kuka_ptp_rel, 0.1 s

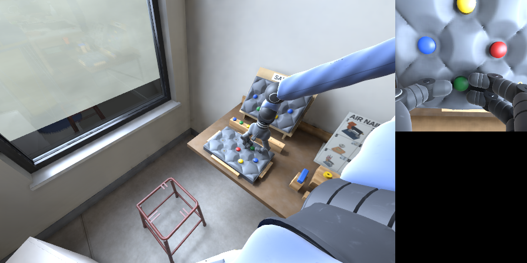R joints -45 111 11 117 -49 -3 105, 538 -576 44, 4 2 -100, 93 36 4, 22, tips 0 -25 158, 15 20 160, -15 19 161. Torso joints 746. Base. Head -25 44. Camera 129 -44 765, 65 -30 -70, -42 -91 0

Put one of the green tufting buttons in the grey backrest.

PTP_REL {A1 0.52, A2 -0.21, A3 0.08, A4 0.15, A5 0.00, A6 -0.02, A7 -0.02}
GRIP(24.9)
SET_index({index_x 0.0, index_y 1.0, index_z -0.4})
SET_middle({middle_x 0.0, middle_y 2.1, middle_z -0.3})
